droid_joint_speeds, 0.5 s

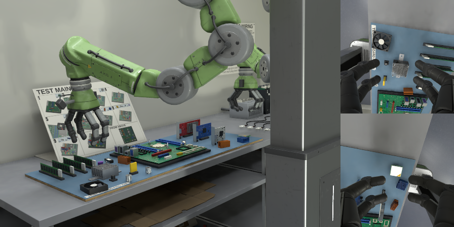R joints 35 -31 77 61 126 145 -105, 372 -386 979, -2 8 -100, -97 -23 0, 39, tips 18 -27 131, 18 27 131, -18 27 131, -18 -27 131. L joints 28 -28 71 70 118 155 -85, 399 348 1001, 1 -7 -100, 99 13 0, 67, tips 18 41 143, 18 -42 143, -18 -42 143, -18 42 143. Torso joints 819. Base. Camera -613 968 1258, 72 -68 -16, -69 -72 -4

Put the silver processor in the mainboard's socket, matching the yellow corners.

[-0.11, -0.08, -0.27, 0.00, 0.42, -0.78, -0.41, 0.72, 0.000, 0.004, -0.004, 0.000, 0.001, 0.001, 0.000, 0.001, 0.001, 0.000, -0.001, 0.001, -0.41, 0.19, -0.65, 0.29, 0.26, -0.50, 0.56, 0.47, 0.000, 0.000, 0.000, 0.000, 0.000, 0.000, 0.000, 0.000, 0.000, 0.000, 0.000, 0.000, -0.001, 0.000, 0.000, 0.000]
